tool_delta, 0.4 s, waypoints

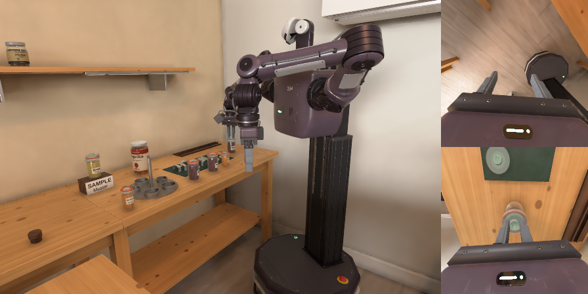R 58 377 1752, 0 100 0, -82 0 57, 21. L 78 261 796, 1 100 0, 5 0 100, 73. Base. Camera 494, -1 25 97, 100 3 0

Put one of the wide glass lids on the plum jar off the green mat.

R500501501500500500517 L500500500500500500500 B500500500
